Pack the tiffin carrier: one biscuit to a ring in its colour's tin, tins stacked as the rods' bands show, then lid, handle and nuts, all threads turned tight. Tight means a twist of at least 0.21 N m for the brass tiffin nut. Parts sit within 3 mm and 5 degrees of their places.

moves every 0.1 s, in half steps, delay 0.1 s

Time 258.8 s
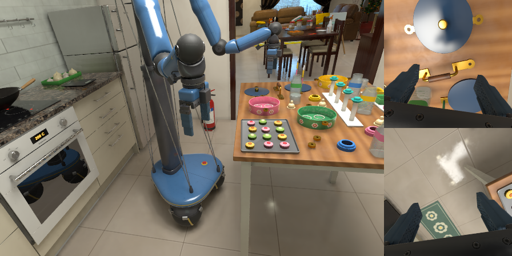C528 R499578404500600500552500585094e471544475 L615593586500600500552500585094e540554607

hold
L500488500499500497500
L500472500499500493500
L503466499498500490500
L503468499496500489500
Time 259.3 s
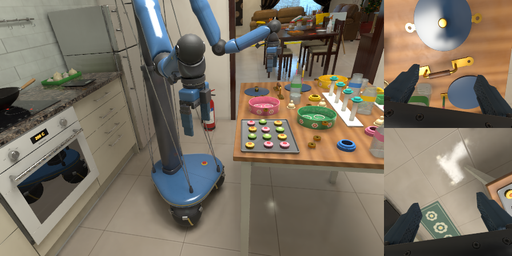C528 R499579404500600500552500585094e471544475 L615589586504600499552499585094e539554607

L502478501497500492500
L500492500500500496500
hold
hold
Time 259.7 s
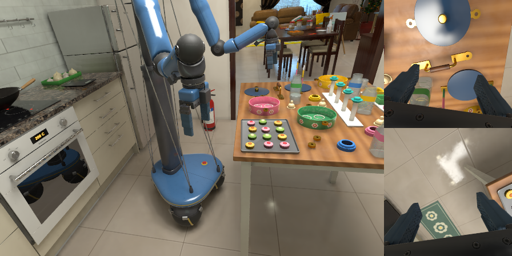C528 R499579404500600500552500585094e471544475 L615586586509600498552497585094e538555607

hold
B501499499
B505498497
B510496494
B516495492
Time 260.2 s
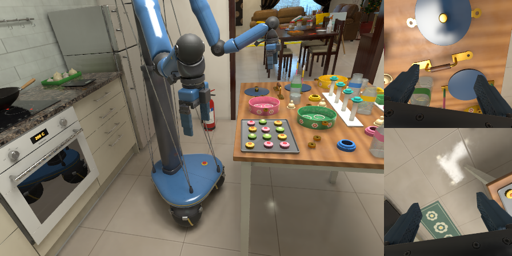C528 R499578403500600500553500585094e471544474 L615586585509600498552497585094e538555606

B520493489
B524491487
B527489485
B530489483
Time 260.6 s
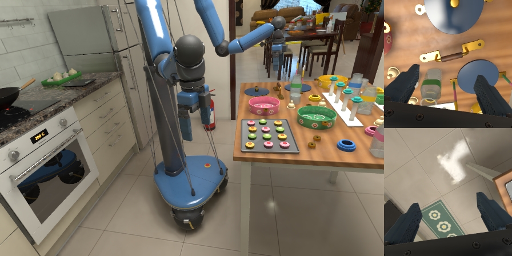C528 R499578395500600500555500583094e473544467 L621586573509600498555497583094e545555597

B532488481
B533487481
B534487481
B534487481
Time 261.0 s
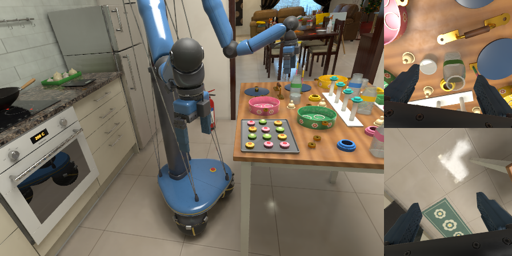C528 R497578381500600500560500580094e476544454 L630586552509600497560497580094e555555580

B533488481
B531488482
B528489484
B525490486
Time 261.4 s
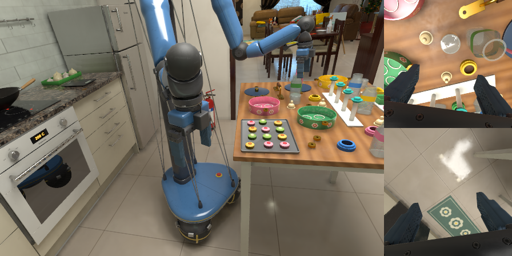C528 R495579366500600500564500576094e478544441 L638586529508600497564497577094e564555562

L498498504 B522492488
B518494490
B513495492
B508497495
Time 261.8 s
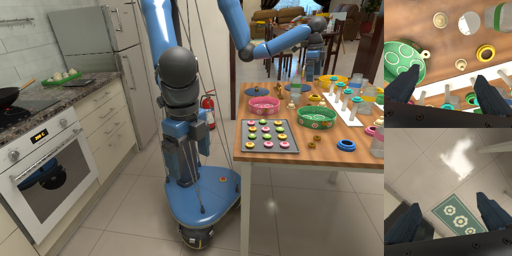C528 R493579357500600500567500574094e479544432 L642586514508600497567497574094e570555549

hold
hold
hold
hold
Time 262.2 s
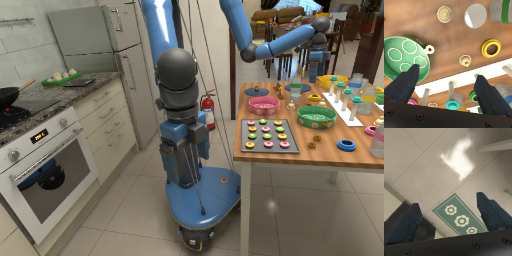C528 R493579355500600500568500573094e479544430 L643586511508600497568497574094e571555547

hold
hold
L491504485500500500460
L479508473500500500460
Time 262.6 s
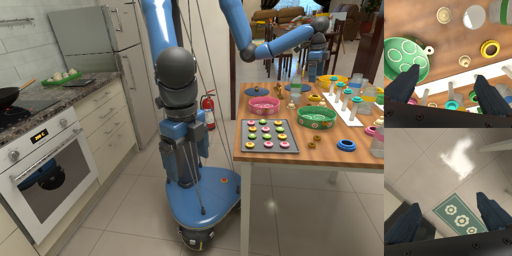C528 R493579355500600500568500573094e479544430 L643586511508600496568497574094e571555547

L463512456502502501460
L450518442501502503500
L444522430501502503462
L442524425501502503500
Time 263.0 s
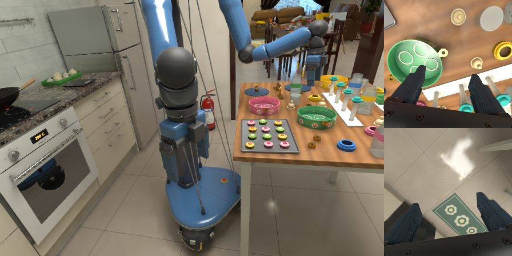C528 R493578355500600500568500573094e479544430 L635589502507600497568497573067e568555545

L441524422
L441524422500502504500
L438524423
L438524423499502502500
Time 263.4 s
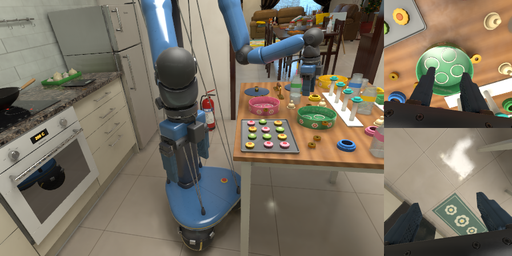C528 R493579355500600500568500573094e479544430 L622594485505600498569497572043e564555540

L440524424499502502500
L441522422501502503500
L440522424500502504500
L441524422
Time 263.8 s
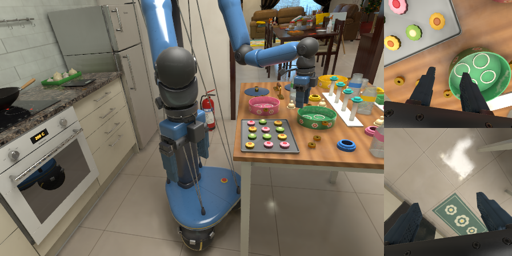C528 R493578355500600500568500573094e479544430 L608600468504600499570498571043e562554533

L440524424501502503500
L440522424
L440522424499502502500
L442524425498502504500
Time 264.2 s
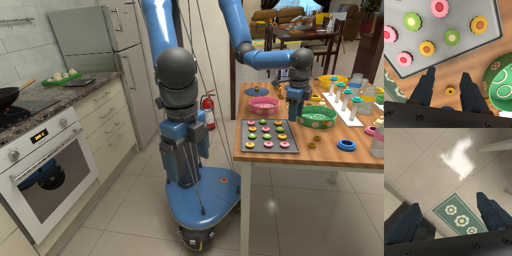C528 R493579355500600500568500573094e479544430 L595605450502600500571498570043e561550523

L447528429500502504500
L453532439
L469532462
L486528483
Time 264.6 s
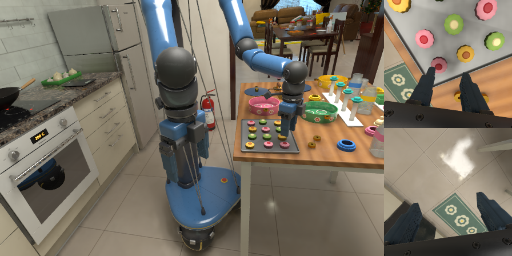C528 R493579355500600500568500573094e479544430 L583612435500600501572499569043e559543510

L496516494
hold
hold
L499500502
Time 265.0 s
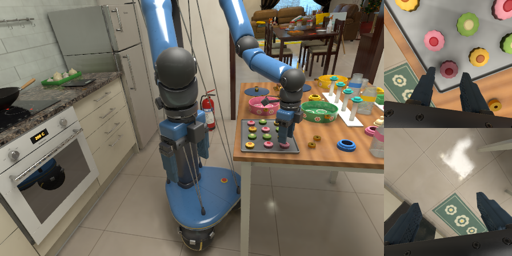C528 R493579355500600500568500573094e479544430 L581616432500600501572500569043e559541507

hold
hold
L502514501500502500500
L503530503
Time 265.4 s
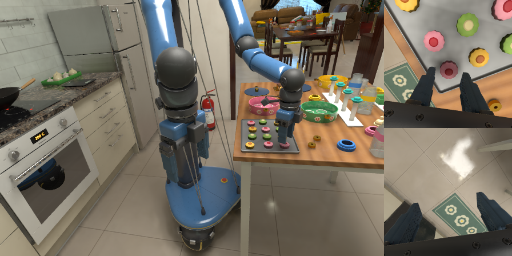C528 R493579355500600500568500573094e479544430 L581616432500600500572500569043e559541507

L501532503
L500526500
L500514500
hold
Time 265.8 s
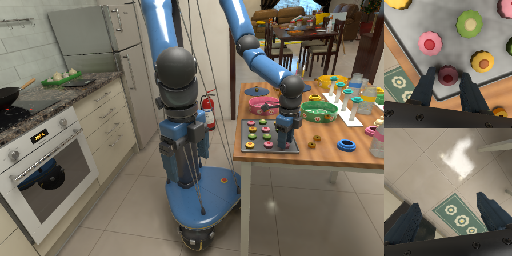C528 R493579355500600500568500573094e479544430 L581623433500600501573500568043e560539505

hold
L500498500500500500490
hold
hold
L499500502
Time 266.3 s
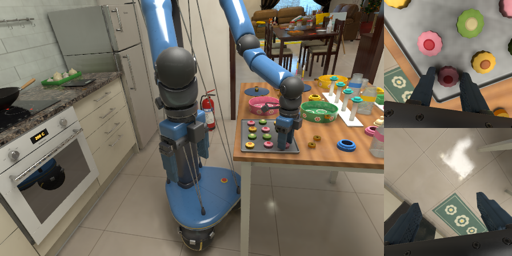C528 R493579355500600500568500573094e479544430 L581623433500600500573500568043e560539505

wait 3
L500500500
hold
hold
L499482502
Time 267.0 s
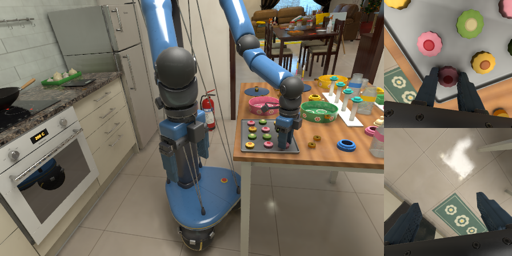C528 R493579355500600500568500573094e479544430 L581623433500600500573500569034e560539505

L501464507
L505454528
L507452556
L511460582
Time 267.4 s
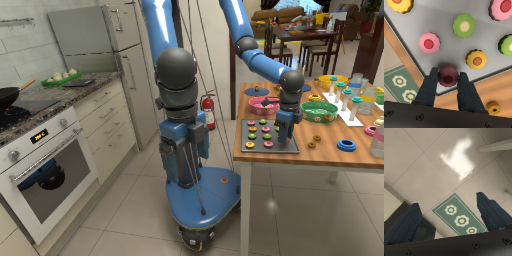C528 R493579355500600500568500573094e479544430 L581616435500600500573500569035e559543511

L513474601
L514488608
L514496608
L513500610
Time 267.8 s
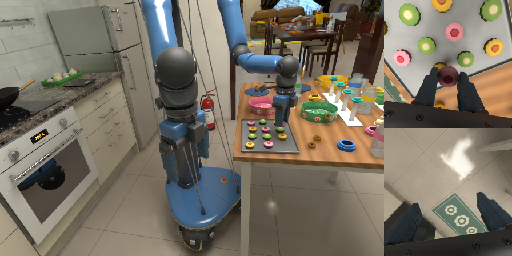C528 R493578355500600500568500573094e479544430 L584610456500600500573500569035e555554530

L512500609
L512500607
L514500608
L514502608500498500500
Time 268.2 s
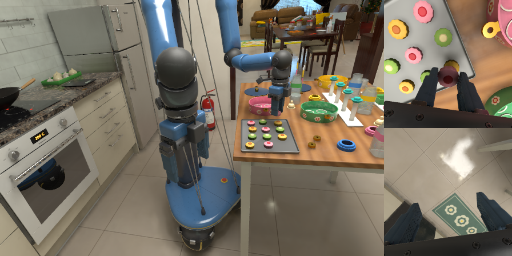C528 R493579355500600500568500573094e479544430 L587610479500600500573500569035e550559549

L514502608
L514500603
L512500594503500499500
L509500572
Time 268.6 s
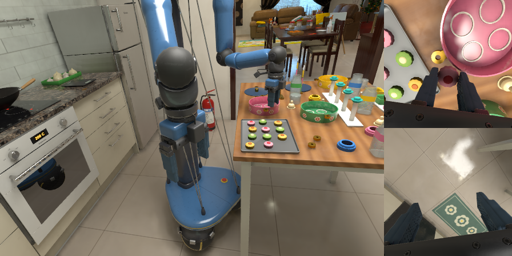C528 R493578355500600500568500573094e479544430 L591610503499600499572501569035e540560564

L507500547
L504500524
hold
hold
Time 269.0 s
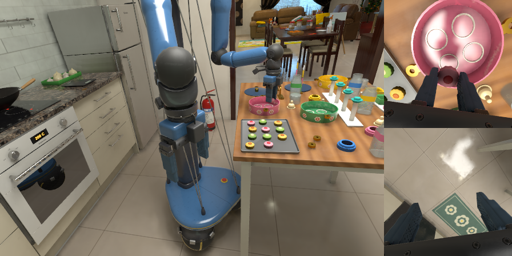C528 R493578355500600500568500573094e479544430 L592610515500600500572500569035e535559569

hold
L500518500
L500538500
L501548503
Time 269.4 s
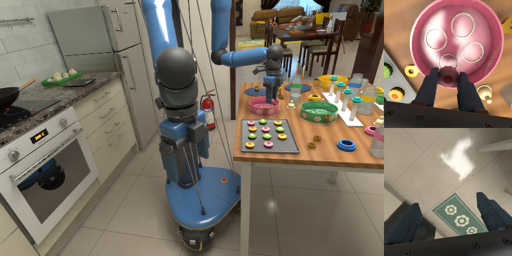C528 R493579355500600500568500573094e479544430 L592611514500600500572500569035e535559569

L501550503
L500540500
L500526500500500500509
hold
